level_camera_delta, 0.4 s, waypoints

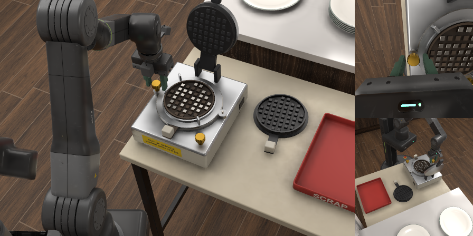R -172 1160 1056, 0 100 0, 91 0 -41, 42. Base. Camera 2047, -7 78 62, 100 9 0

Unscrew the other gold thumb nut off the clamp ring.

R500500500500558500500 B500500500
